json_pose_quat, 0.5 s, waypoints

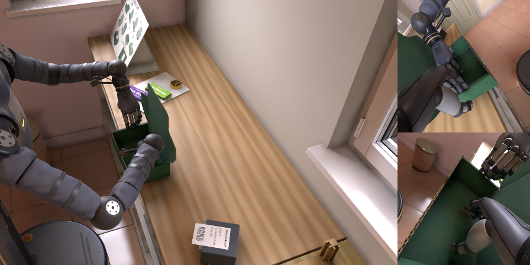R 493 -27 837, 1 1 -100, 3 100 1, 70, tips 14 4 124, 21 89 125, 4 88 125, -12 90 122, -27 92 108. L 467 137 909, 2 -3 -100, -6 100 -3, 27, tips 15 -24 124, 21 -66 124, 4 -66 123, -12 -69 122, -27 -71 110. Base. Camera 281 -1020 1945, 29 67 -69, 93 -37 4
{"right": {"position": [0.493, -0.027, 0.837], "rotation": [0.007, 0.013, 1.000, 0.003], "gripper": 0.070, "thumb": [0.014, 0.004, 0.124], "index": [0.021, 0.089, 0.125], "middle": [0.004, 0.088, 0.125], "ring": [-0.012, 0.090, 0.122], "little": [-0.027, 0.092, 0.108]}, "left": {"position": [0.467, 0.137, 0.909], "rotation": [0.008, -0.029, 0.999, -0.014], "gripper": 0.027, "thumb": [0.015, -0.024, 0.124], "index": [0.021, -0.066, 0.124], "middle": [0.004, -0.066, 0.123], "ring": [-0.012, -0.069, 0.122], "little": [-0.027, -0.071, 0.110]}, "base": [0.000, 0.000, 0.000]}

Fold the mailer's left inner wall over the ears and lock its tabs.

{"right": {"position": [0.492, -0.030, 0.821], "rotation": [0.000, 0.012, 1.000, -0.004], "gripper": 0.068, "thumb": [0.015, 0.006, 0.125], "index": [0.020, 0.088, 0.125], "middle": [0.004, 0.089, 0.125]}, "left": {"position": [0.469, 0.140, 0.888], "rotation": [0.001, -0.030, 1.000, -0.003], "gripper": 0.034, "thumb": [0.015, -0.024, 0.125], "index": [0.021, -0.073, 0.127], "middle": [0.003, -0.074, 0.128]}}
